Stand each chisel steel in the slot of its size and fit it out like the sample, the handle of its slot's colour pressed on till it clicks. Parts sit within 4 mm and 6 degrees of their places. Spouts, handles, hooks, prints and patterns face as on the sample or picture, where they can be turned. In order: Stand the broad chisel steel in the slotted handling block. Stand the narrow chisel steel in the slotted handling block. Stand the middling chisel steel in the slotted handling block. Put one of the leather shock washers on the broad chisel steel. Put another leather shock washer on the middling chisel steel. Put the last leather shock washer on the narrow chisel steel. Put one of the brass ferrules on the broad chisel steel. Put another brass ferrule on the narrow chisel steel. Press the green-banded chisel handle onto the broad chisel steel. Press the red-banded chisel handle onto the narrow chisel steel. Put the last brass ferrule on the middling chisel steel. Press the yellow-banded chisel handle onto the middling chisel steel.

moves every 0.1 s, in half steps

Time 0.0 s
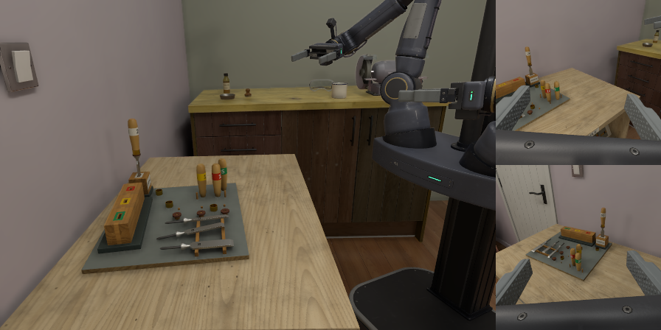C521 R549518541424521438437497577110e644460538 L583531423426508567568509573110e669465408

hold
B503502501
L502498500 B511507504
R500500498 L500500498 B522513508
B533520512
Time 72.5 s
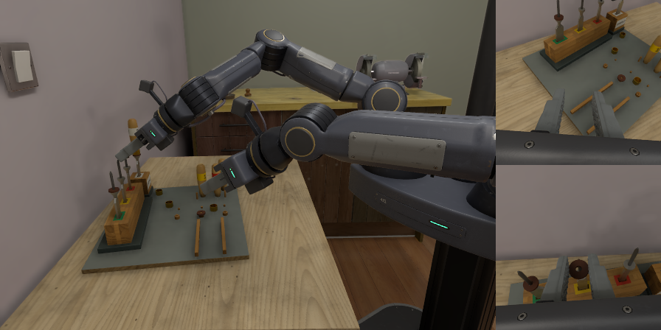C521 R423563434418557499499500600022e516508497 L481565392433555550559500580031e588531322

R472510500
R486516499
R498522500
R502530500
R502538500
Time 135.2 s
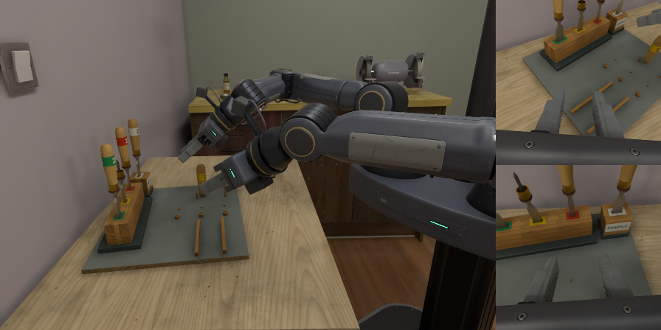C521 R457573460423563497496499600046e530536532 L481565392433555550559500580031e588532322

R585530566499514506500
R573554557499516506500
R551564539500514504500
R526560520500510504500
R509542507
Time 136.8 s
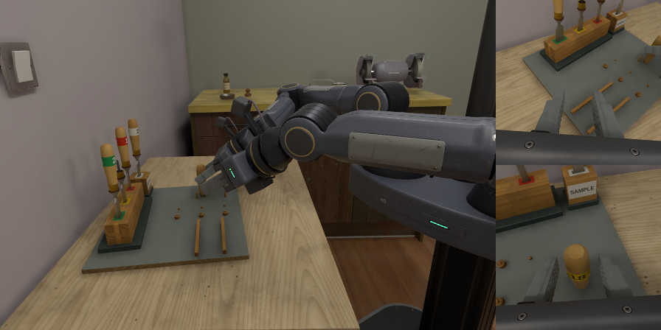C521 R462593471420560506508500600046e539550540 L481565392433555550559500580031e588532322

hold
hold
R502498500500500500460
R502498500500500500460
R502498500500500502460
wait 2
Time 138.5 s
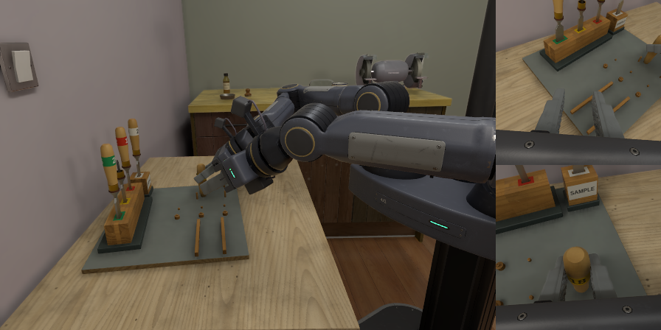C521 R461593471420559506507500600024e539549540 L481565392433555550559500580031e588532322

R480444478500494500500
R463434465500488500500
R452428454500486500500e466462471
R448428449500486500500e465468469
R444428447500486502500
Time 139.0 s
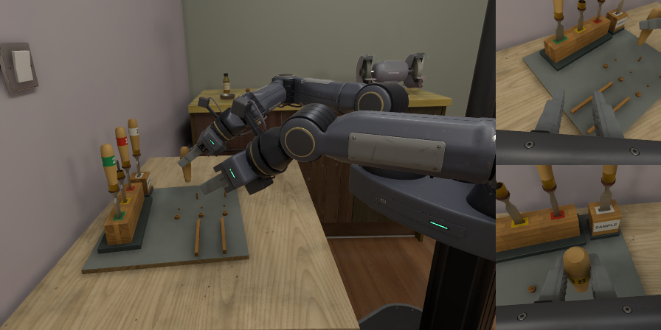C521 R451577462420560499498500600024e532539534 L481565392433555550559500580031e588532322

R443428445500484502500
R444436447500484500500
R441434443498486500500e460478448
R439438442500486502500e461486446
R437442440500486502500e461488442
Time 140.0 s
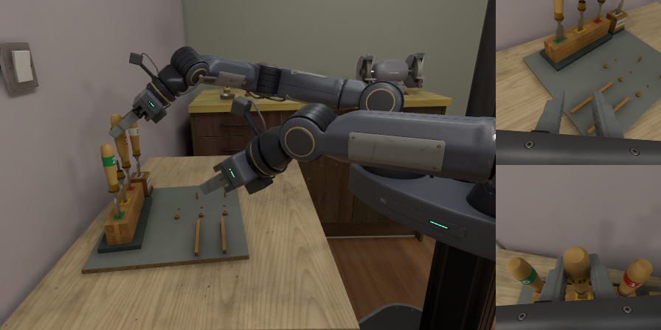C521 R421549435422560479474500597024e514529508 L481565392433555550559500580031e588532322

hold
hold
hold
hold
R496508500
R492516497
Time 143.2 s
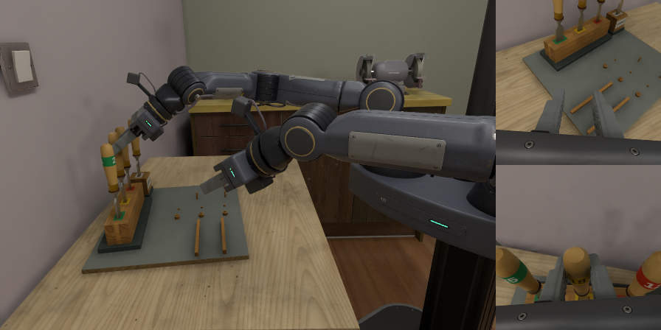C521 R419560434422559478473500596024e513535508 L481564392433555550559500580031e588531322

hold
hold
hold
hold
R506496501
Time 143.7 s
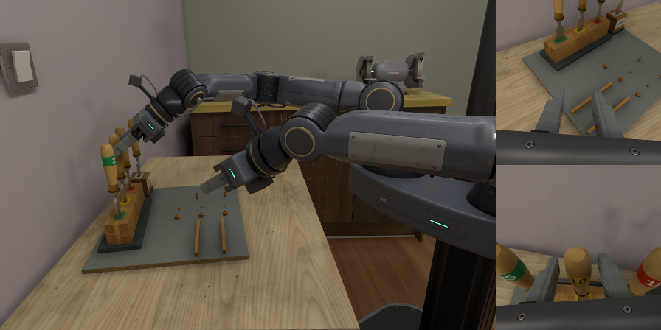C521 R419561434422558478473500596044e513535508 L481565392433555550559500580031e588531322

R520486504
R537474509e510492519
R561458515
R578446521
R588438524
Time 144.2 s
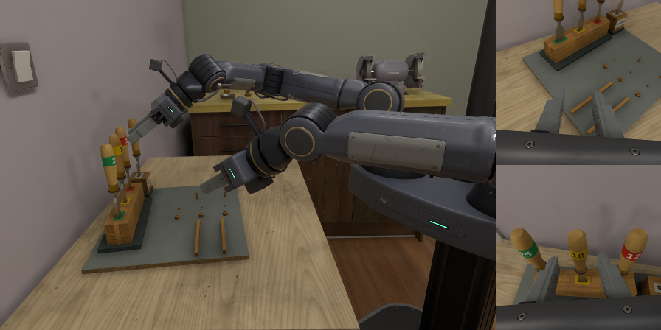C521 R433551438421558478473500596044e518530516 L481564392433555550559500580031e588532322

R586442522500500500500e537462541
R573454518
R551470513
R528482506
hold
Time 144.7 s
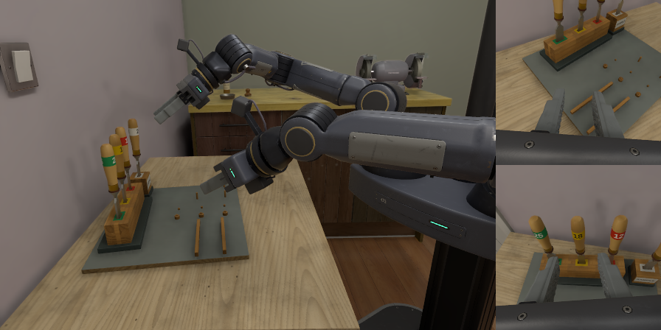C521 R446543441421558478473500596044e526523524 L481565392433555550559500580031e588532322

hold
R502498498
hold
hold
hold
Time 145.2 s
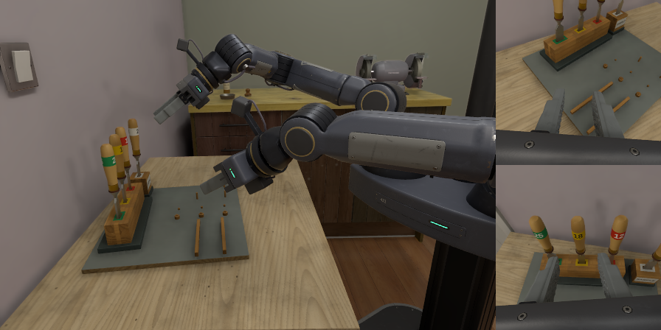C521 R446543441421558478473500596044e526523524 L481565392433555550559500580031e588532322

hold
hold
hold
hold
hold
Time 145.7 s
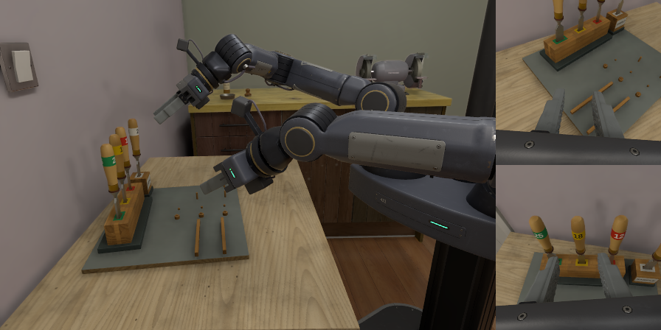C521 R446543441421558478473500596044e526523524 L481565392433555550559500580031e588532322

done
